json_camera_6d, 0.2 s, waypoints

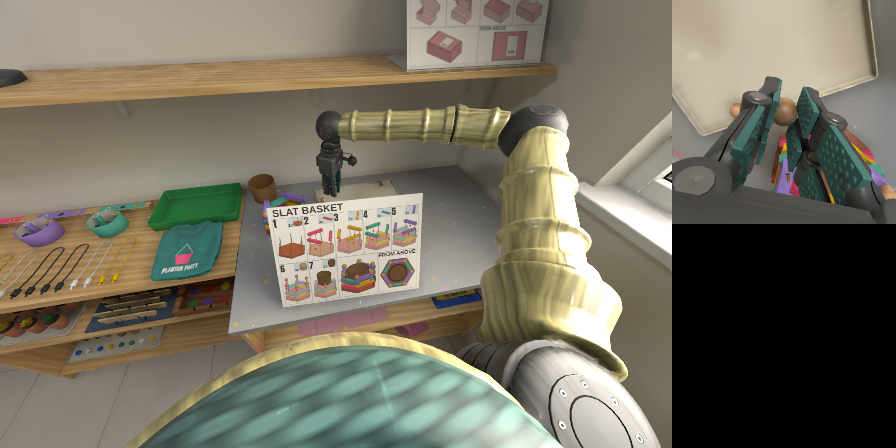R -16 -129 828, 0 68 73, -43 66 -61, 17. Base. Head -20 47. Camera 656, 0 -68 -73
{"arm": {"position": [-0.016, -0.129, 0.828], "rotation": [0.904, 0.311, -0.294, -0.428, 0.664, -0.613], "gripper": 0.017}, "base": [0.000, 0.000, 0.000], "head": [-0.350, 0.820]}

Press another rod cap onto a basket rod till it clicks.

{"arm": {"position": [-0.059, -0.118, 0.797], "rotation": [0.904, 0.311, -0.293, -0.427, 0.662, -0.616], "gripper": 0.000}, "base": [0.000, 0.000, 0.000], "head": [-0.349, 0.820]}
